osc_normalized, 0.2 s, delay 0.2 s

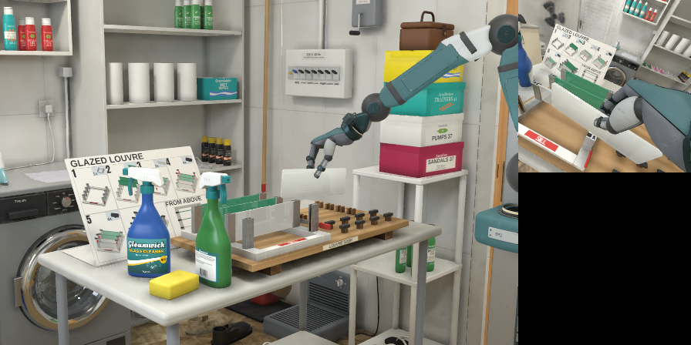R 321 -472 229, 40 -6 -92, -2 -100 5, 0, tips 15 38 124, 21 54 125, 4 53 126. Base. Camera 1634 645 520, -69 -70 -17, -71 70 1

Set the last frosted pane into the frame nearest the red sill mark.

[0.000, 0.000, 0.000, 0.000, 0.000, 0.000, 1.00, 0.000, 0.000, 0.000, 0.000, 0.000, 0.000, 0.000, 0.000, 0.000, 0.216, 0.000, 0.000]
